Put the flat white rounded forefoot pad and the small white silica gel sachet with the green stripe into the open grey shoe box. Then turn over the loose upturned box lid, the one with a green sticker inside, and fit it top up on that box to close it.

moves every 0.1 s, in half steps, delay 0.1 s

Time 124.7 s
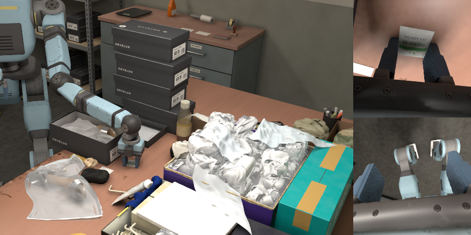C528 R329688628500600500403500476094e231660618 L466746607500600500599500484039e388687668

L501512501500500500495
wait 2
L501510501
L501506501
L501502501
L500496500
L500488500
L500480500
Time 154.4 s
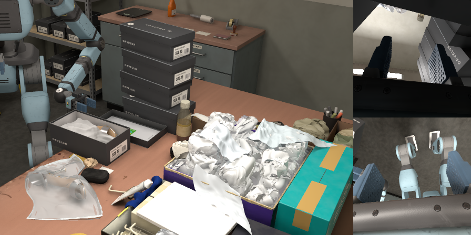C528 R329662628500600500403500476094e231634618 L409729700586505450550495586056e398688811

L500500500589506449500
L501500499588506450500
L500500500586504452500
L500500500581504454500
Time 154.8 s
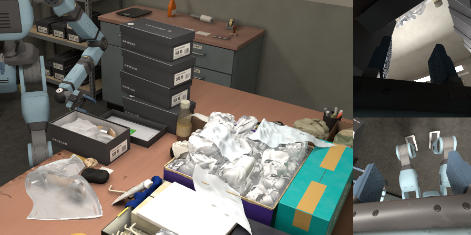C528 R329662628500600500403500476094e231634618 L410729700586504450537426557056e402687809

L503502500568502461500
L513516499543500473500
L521532496522500485500
L534552495515500486500
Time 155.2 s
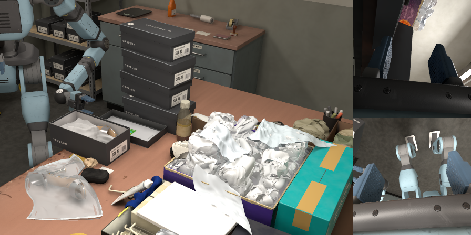C528 R329662628500600500403500476094e231634618 L411730700587504451512402513056e404687807

L544560494515498486500
L538542491514498489500
L529520490510500493500
L516506493
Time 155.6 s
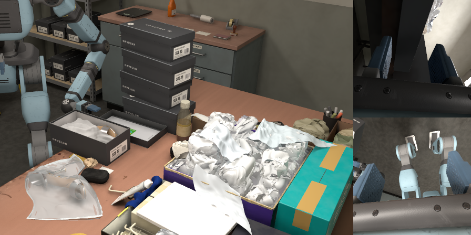C528 R329662628500600500403500476094e231634618 L419741698588500452501400502056e405689802

L504502499503500500500
hold
L500500500500500500500
hold
